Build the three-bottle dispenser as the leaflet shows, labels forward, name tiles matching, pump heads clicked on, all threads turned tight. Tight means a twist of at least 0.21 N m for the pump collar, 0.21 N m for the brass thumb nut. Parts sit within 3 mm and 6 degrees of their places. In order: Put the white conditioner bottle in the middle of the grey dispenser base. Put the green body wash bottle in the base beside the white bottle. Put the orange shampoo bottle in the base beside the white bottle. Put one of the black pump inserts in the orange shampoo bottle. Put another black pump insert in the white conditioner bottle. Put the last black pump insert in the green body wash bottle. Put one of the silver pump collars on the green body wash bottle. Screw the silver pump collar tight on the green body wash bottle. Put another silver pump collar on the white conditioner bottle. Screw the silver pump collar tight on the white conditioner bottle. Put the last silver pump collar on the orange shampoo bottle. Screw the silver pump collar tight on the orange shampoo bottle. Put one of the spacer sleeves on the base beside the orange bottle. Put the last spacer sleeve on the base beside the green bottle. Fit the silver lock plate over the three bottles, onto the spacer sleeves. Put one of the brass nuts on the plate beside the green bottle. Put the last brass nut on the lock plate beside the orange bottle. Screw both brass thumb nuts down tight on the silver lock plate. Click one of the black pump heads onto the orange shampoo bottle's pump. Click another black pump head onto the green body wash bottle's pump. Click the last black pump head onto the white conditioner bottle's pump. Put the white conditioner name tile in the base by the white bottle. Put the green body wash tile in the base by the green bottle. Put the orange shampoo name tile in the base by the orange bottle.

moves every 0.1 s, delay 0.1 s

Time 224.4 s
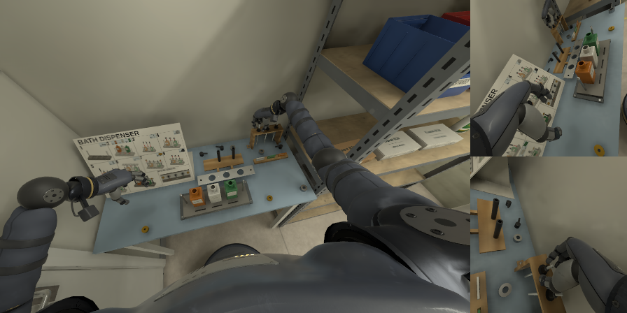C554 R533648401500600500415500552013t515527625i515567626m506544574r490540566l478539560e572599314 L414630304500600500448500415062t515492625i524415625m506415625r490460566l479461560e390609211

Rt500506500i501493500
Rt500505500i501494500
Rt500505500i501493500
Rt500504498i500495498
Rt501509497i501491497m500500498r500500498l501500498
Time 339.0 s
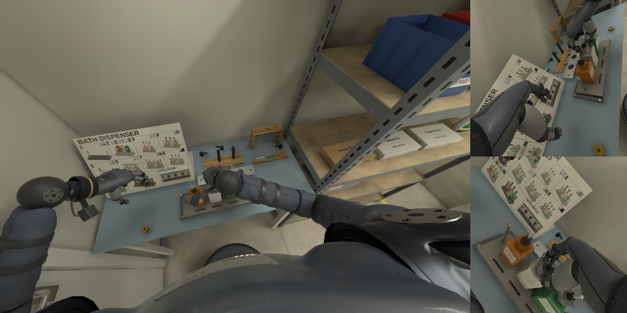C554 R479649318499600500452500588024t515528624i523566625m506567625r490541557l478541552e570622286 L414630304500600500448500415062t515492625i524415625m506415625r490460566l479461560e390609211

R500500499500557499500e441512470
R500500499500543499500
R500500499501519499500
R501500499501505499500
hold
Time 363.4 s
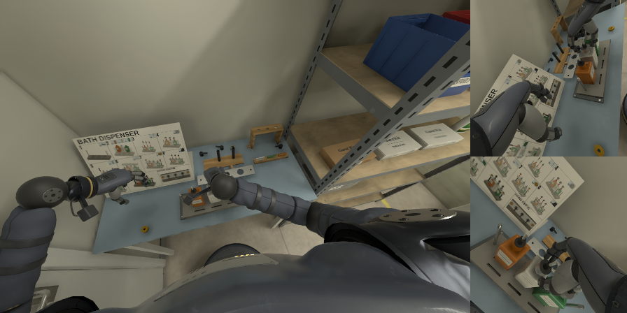C554 R479649317500600501453500588035t515522625i524572626m506571625r490540566l479539560e566625281 L414630304500600500448500415062t515492625i524415625m506415625r490460566l479461560e389609211

Rt501507498i499497499m500499499r500500499l500500499
Rt503519493i498491496m500497496r500500497l500500497
Rt504531487i497486494m499491494
Rt504530488i498482494m499489495r500500497l501500497
Ri497480494m499489496r500500497l501501498
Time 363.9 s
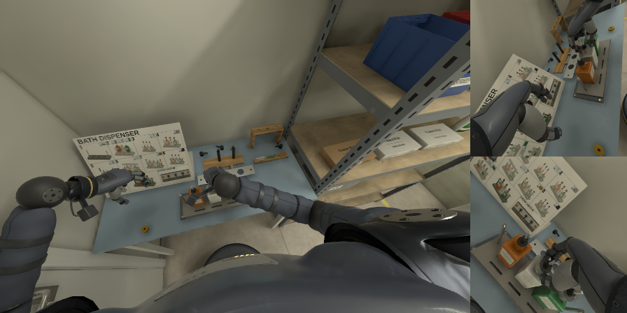C554 R479649317499600500450499587021t515530624i524569626m506563624r490540564l478540557e568625282 L414630304500600500448500415062t515492625i524415625m506415625r490460566l479461560e390609211

Rt503520494i498483495m500493498l501501498
Ri497483495r500500497l500500498
Rt503520493l500500498
Rr500501497l500500498
R500500500500502500500
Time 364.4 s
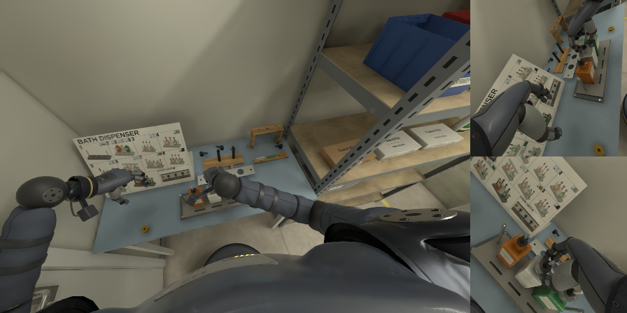C554 R479649317499600500450499587020t515530624i524569626m506562624r490540560l479540554e568625282 L414630304500600500448500415062t515492625i524415625m506415625r490460566l479461560e390609211

R500500500500508500500m500495498r500501498l500501498
R500500500500512500500
R500500500500514500500
R500500500500514500500t505524491i497482494m500493497r500501499l500501499
R500500500500514500500t506528489i497481494m500491496
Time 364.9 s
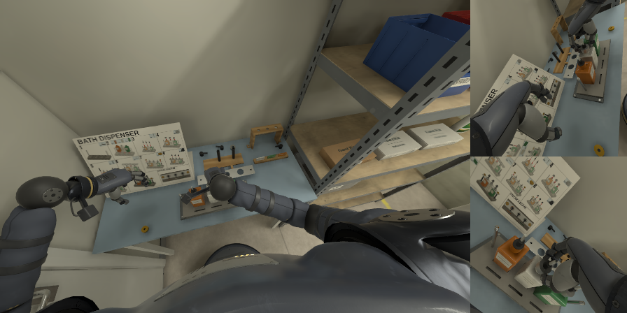C554 R479649318499600500464499593020t513530624i524569626m506562624r490541557l478541552e564627279 L414630304500600500448500415062t515492625i524415625m506415625r490460566l479461560e390609211

R500500500500514499500t506526490m500493498
R500500500500514499500t506519493i497483495m500499500r499501499e487501496
R500500499500513500500t507520493i497482495m500498500
R500500500500513500500i497482494r499501499
R500500500500514500500t508523491i497480493m500496498
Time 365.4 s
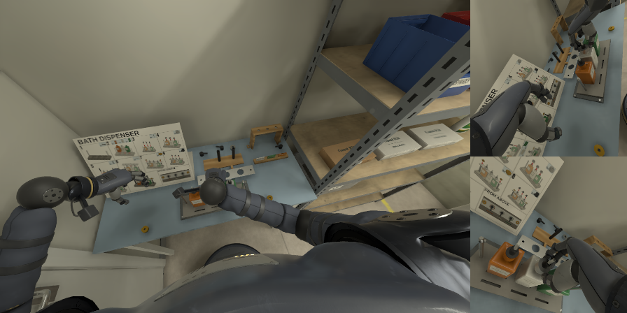C554 R479649317500600500490500599016t512532623i524569626m506559623r490542556l478542551e556628275 L414630304500600500448500415062t515492625i524415625m506415625r490460566l479461560e390609211

R500500499500514500500t510526490i496478493m500495498r500501500
R500500499500514500500t505523490i498487496m500493496
R498500499500513500500t502513495i499491498m500492497
R498500499500510500500t502512495i499490497m500492497
R498500499500505500500t499484507i501507502m501505504r500498507l501497506
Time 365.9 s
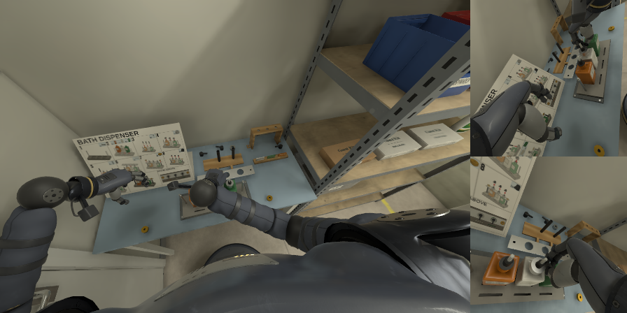C554 R479649317500600501516500599000t516551617i522557623m506554621r490543556l478542551e548629271 L414630304500600500448500415062t515492625i524415625m506415625r490460566l479461560e389609211

Rt500492504i500502501m500503502r500497509l501497508
Rt501501500i500497499m500499500r500498505l501498504
Rt500485505i501499501m500503502r500499503l501499503
Rt501475504i501508501m500511501r500500502l500500502
R499500499t501461503i501520501m500519501l500500502
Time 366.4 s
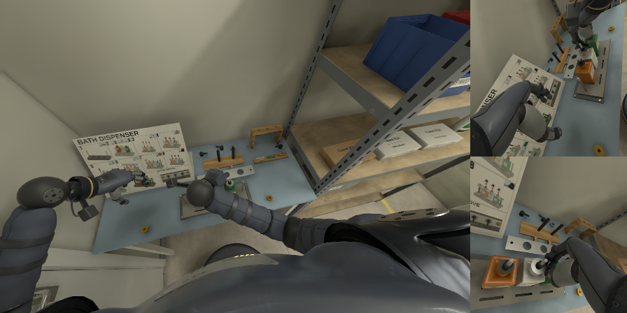C554 R479649317499600501521499598000t515546621i523558624m506556624r490540563l479539557e547629270 L414630304500600500448500415062t515492625i524415625m506415625r490460566l479461560e389609211

Rt503461499i500522500m500520500r500500502
Rt501483499i500514500
Rt499500500i500505500
Rt499509501
Rt499508500i500499500
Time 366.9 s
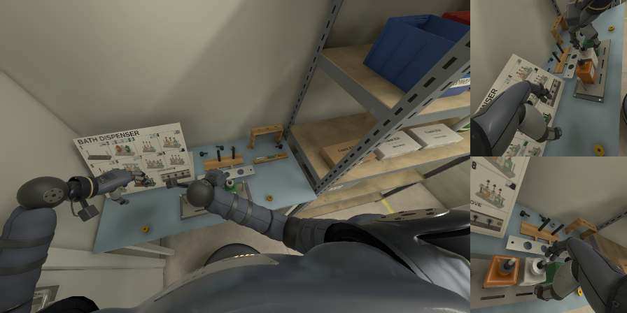C554 R479649317500600501521500598058t516507624i524580625m506579625r490540566l479539559e547629270 L414630304500600500448500415062t515492625i524415625m506415625r490460566l479461560e390609211

Rt500504500
hold
hold
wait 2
R498500500499482500500t500502500i500499500m500499500
R495499500499464500500t500507500i500496500m500497500r500500498l500500499e532497520
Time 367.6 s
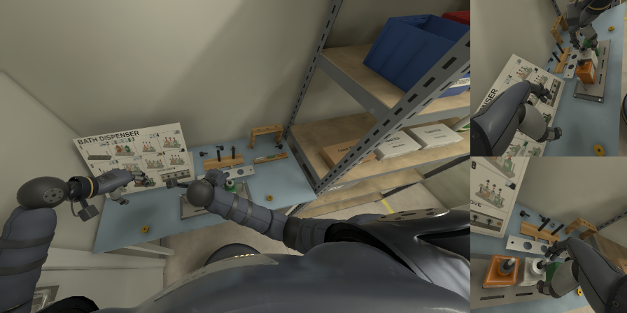C554 R479649317500600501520500598050t515514624i524579625m506580625r490540566l479539559e547629270 L414630304500600500448500415062t515492625i524415625m506415625r490460566l479461560e390609211

R495499500500457500500t500503500i500499500m500499500r500501500l501500500e538493525
R495499500500456500500t500499500r500500501e537489525
R494499499500456500500t500497500r500500501l500500501e534486527
R494498499500456501500e531483529
R494498499499457501500e527479531
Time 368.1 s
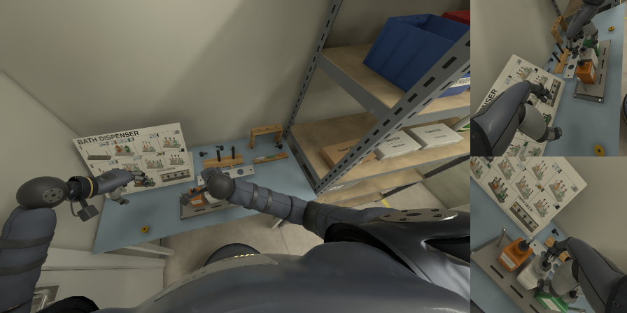C554 R476649317501600500447500585047t515516624i524578625m506578625r490540566l479539559e565625283 L414630304500600500448500415062t515492625i524415625m506415625r490460566l479461560e389609211

R494498499499460501500t500504500i500496500m500496500
R497499500499475501500t500512500i500488500m500488500
R499499500500491501500t500512500
Rt500504500i500496500m500496500
Rt500503499i500499499m500500499r500500499l501500499
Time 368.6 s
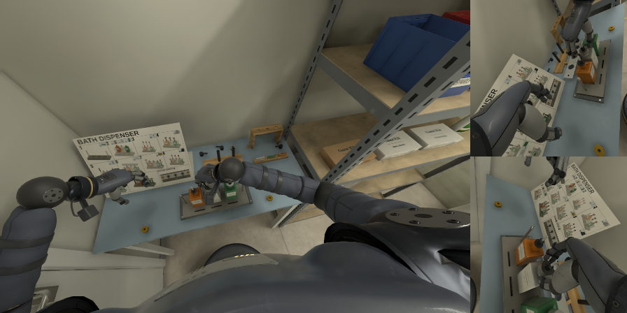C554 R474648317501600500411501545029t515524624i524569625m506569625r490540566l478539560e573617294 L414630304500600500448500415062t515492625i524415625m506415625r490460566l479461560e390609211

Rt501509498i499497499m500498499r500500497l501500497
R500500501t501513497i499495499m500495499
R502500501i499495499m500495499r500500497l501500497
R503501500i500495499m500494499r500500497l501500497
R504501500t501507498m500495498
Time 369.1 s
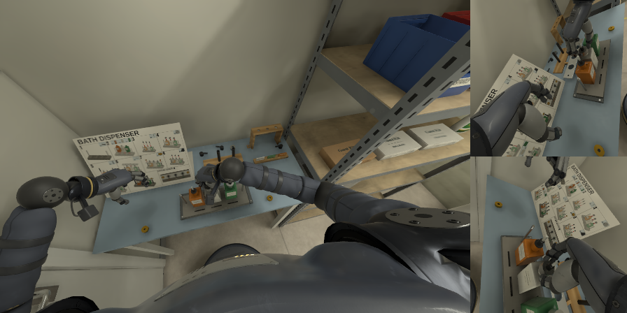C554 R474648317500600500411500545026t515527624i523567625m506568625r490540563l479539557e574617294 L414630304500600500448500415062t515492625i524415625m506415625r490460566l479461560e390609211

R504501500m500495499r500500497l500500498
R504501500i499496500r500500497l500500498
R504501501t500509498m500496499l500500498
R504501501
R504501500t500507499i500498499m500497499r500501499l500501499
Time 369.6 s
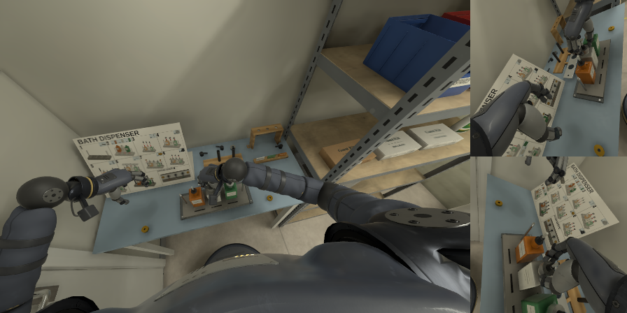C554 R476649317500600500411500545025t515526624i524566625m507567625r490540559l479539553e576616294 L414630304500600500448500415062t515492625i524415625m506415625r490460566l479461560e390609211

Rt500502500i500499500m500499500r500501500l500500501
R501501500t500499500i500501500m500501500r500500501
Rt500498500i500503500m500502500
Rt500497500i500504500m500504500
Rt500496500i500505500m500505500
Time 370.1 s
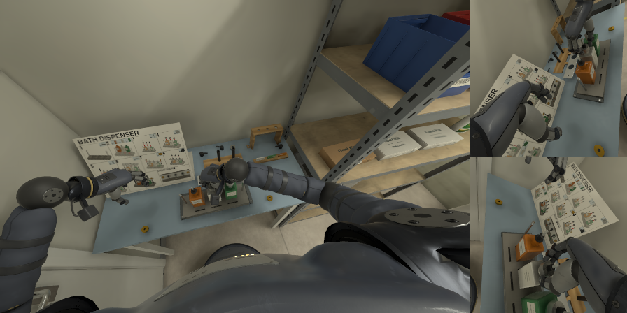C554 R478649317500600500411500545028t515524624i524567625m507569625r490540559l479539554e577616294 L414630304500600500448500415062t515492625i524415625m506415625r490460566l479461560e390609211

Rt500495500i500506500m500505500r500500502l500500502
Rt500496500i500505500r500501503
Rm500502500r500500504
Rr500501503l500500502
Rr500500502
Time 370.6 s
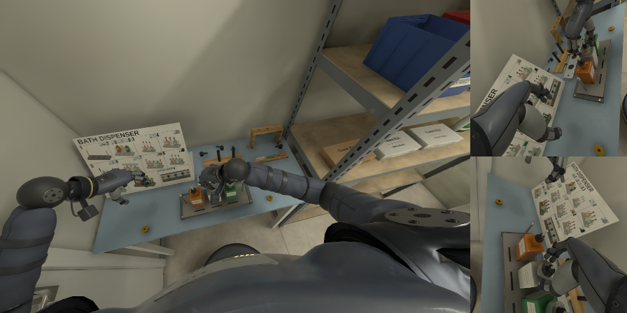C554 R478649317500600500411500545040t515519624i524575625m507575625r490540562l478539556e577616294 L414630304500600500448500415062t515492625i524415625m506415625r490460566l479461560e390609211

Rr500500502
Rl501500502
Rr500500502
hold
Rl500500501
Rt501507500i499497500m500498500r500500499
Rt500502500i500498500r499500500l500500501
Rt501509499i499496500m500496500r500500499l500500499
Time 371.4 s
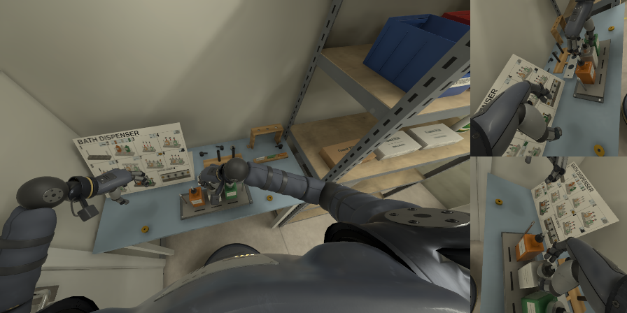C554 R478649317500600500411500545037t515521624i524574625m507574625r490540566l479539559e577616294 L414630304500600500448500415062t515492625i524415625m506415625r490460566l479461560e390609211

Rt500502500i500497500r500500501l500500501
Rt500510500i500489500m500490500
Rt499509500i500488500m500489500l500500501
Rt500505500i500494500m500495500
Rt501513496i499497498m499499498r500500498l500500498
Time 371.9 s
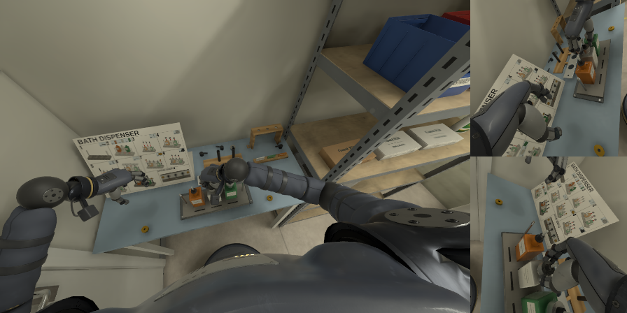C554 R477649317500600500411500545026t515525625i524566626m507566626r490540566l479539560e577616294 L414630304500600500448500415062t515492625i524415625m506415625r490460566l479461560e390609211

Rt503527490i498492496m499494496r500500497l501500497
Rt504534486i498487495m499488494
Rt504529488i498484494r500500497l501501497
Rt503523492i498483495r500500497
Rt502520493i498485496m500488496l501500498
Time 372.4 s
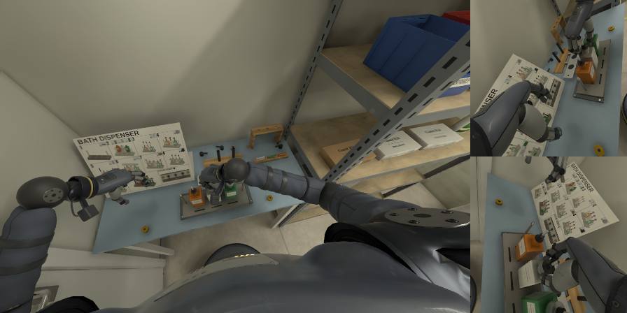C554 R478649317500600500411500545023t515530624i524569625m506568625r490540563l479539556e577616294 L414630304500600500448500415062t515492625i524415625m506415625r490460566l479461560e390609211

Rr500500497l500500498
Rt502522493l500500498
hold
R500499499500504500500r500501497l500501498
R500499499500507500500
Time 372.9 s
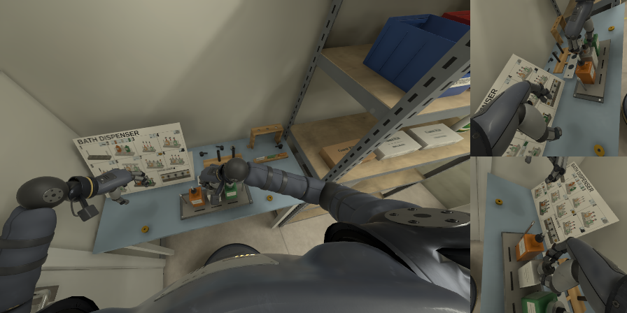C554 R478649317500600500411500545024t515528624i524567625m506567625r491540559l479540553e577616294 L414630304500600500448500415062t515492625i524415625m506415625r490460566l479461560e390609211

R500500500500509500500
R500500500500509500500t504524492i499488497m500490497r499501499l500501499
R500500500500507500500t506527490i498487496m499488496r499501499
R500500500500504500500t507530488i498485495m499486494l500501499
R500500500500503500500t508533486i497484494m499484493r500501499
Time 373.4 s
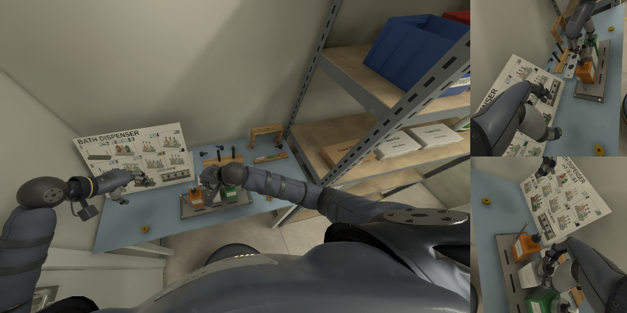C554 R478649317500600500418500558024t513528624i524566625m506567625r490542557l478541551e575619291 L414630304500600500448500415062t515492625i524415625m506415625r490460566l479461560e390609211

R500499500500504500500t508533487
R500499500500504500500r500501499
R500500500500503500500i498484495
R500500500500503500500
R500499500500503500500
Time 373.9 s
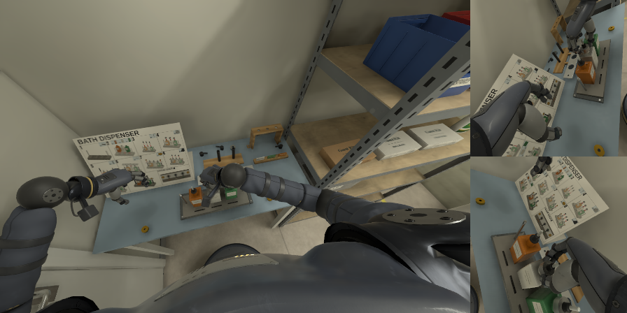C554 R478649317500600500422500562023t514528624i524565625m506567625r490543556l478542551e574620289 L414630304500600500448500415062t515492625i524415625m506415625r490460566l479461560e390609211

R500499500500503500500
R500500500500503500500
R500500500500504500500
R500500500500504500500t508533486
R500500500500506500500
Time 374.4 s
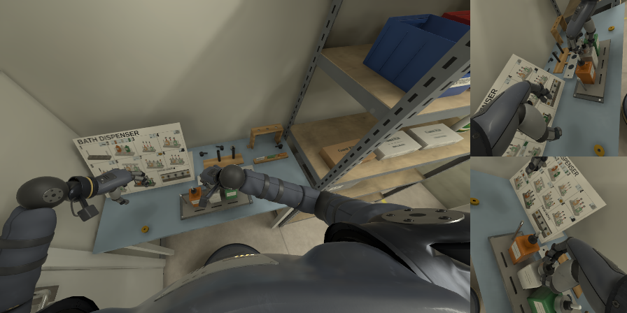C554 R478649317500600499426501567023t513528624i525565625m506567625r490543556l478542551e573621288 L414630304500600500448500415062t515492625i524415625m506415625r490460566l479461560e390609211

R500499500500508500500
R500499500500509500500
R500500500500509500500t510532486
R500500500500506500500
hold
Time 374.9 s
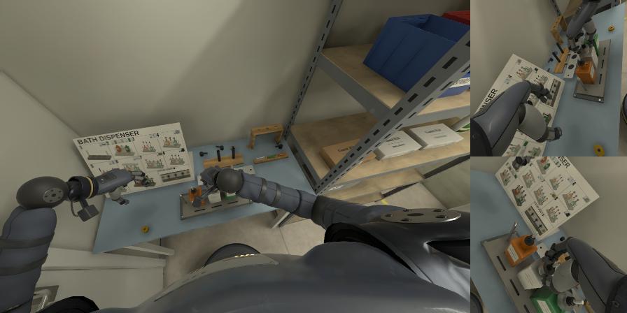C554 R477649317500600499436501576022t512529624i525565625m506568625r490543556l478542551e570623285 L414630304500600500448500415062t515492625i524415625m506415625r490460566l479461560e390609211

R500500500500500500500
hold
Rt512532487i496485495m499482493
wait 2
R502500501500504500500
R503499502501507500500
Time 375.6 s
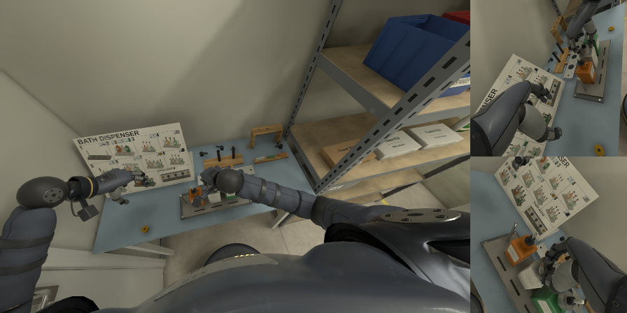C554 R477649317500600499435501576022t514529624i524565625m506568625r490543556l478542551e570623285 L414630304500600500448500415062t515492625i524415625m506415625r490460566l479461560e390609211

R502499501501507500500
R501500500500508500500
R500500500500508500500
R500500500500507500500t503526489i498490496m500483492
R501500500500507499500t494512495i500492498m500490497
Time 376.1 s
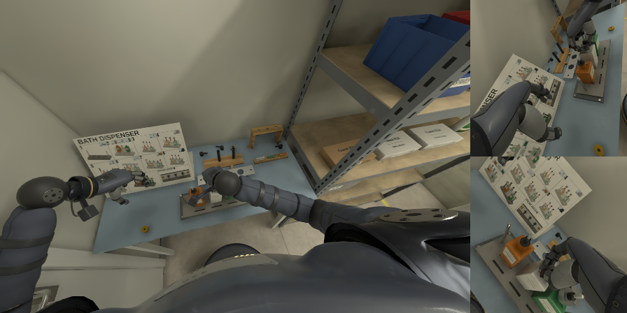C554 R478649317499600500445500584000t525547618i522556622m506559623r490543556l478542551e568625282 L414630304500600500448500415062t515492625i524415625m506415625r490460566l479461560e390609211

R501500500500507499500t494507497i500492498m500497500
R502501499500507500500t495510496i500490497m500497500
R502501499500507500500m500497498
Rt496511495i499488496m500495498
Rt496507497i499490497m499496499
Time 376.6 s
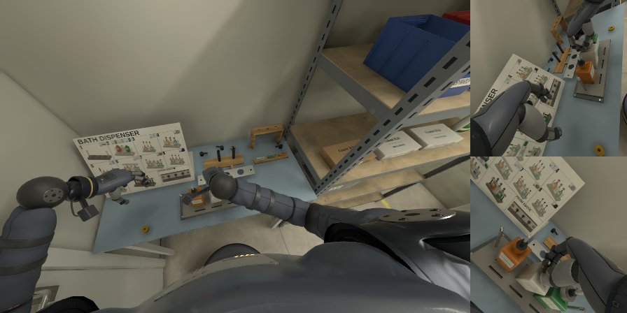C554 R478649317500600500457500590000t522550618i523558624m506554621r490543556l478542551e564626280 L414630304500600500448500415062t515492625i524415625m506415625r490460566l479461560e390609211

Rt494485506i500501502m500509506r500498507l501498506
Rm500512507
Ri500502501m501510505
Rt494486504m500502501r500500502
Rt494485504r500500502l500500502
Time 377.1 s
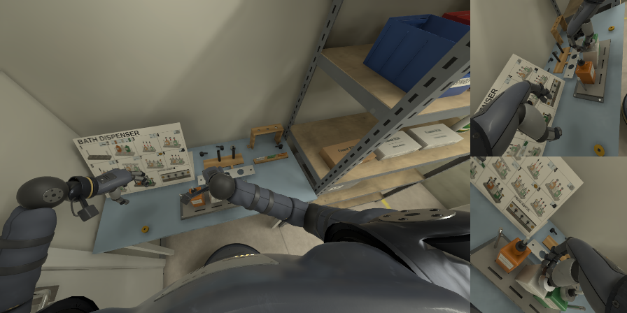C554 R478648318500600500458500591000t519544622i523558626m506561626r490541562l479540556e564626280 L414630304500600500448500415062t515492625i524415625m506415625r490460566l479461560e390609211

R501500499500500500500t493484504m500498499r500500502
R502500499t493483503r500500502
Rt493484503r500500502l500500501
Rt493486502
Rt493487501l500499501
